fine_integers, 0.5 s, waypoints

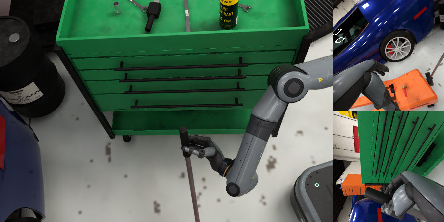R 680 -269 814, 86 -39 32, -21 -85 -48, 20, tips 15 21 124, 24 58 124, 6 58 123, -13 56 120. L 556 243 921, 0 0 -100, -100 0 0, 96, tips 17 13 122, 29 -106 123, 6 -107 125, -18 -107 121. Camera 753 205 1907, -3 -49 -87, -95 28 -12
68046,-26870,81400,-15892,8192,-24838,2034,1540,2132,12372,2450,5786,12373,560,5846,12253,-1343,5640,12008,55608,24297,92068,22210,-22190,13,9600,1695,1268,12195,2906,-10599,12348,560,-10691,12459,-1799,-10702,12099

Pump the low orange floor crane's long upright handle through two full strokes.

70191,-16039,85400,-17058,5770,-26173,530,2024,5778,11175,2365,4369,11751,560,5489,12070,-1353,5465,11943,55622,24123,92099,22222,-22189,-10,9600,1695,1268,12195,2906,-10599,12348,560,-10691,12459,-1799,-10702,12099
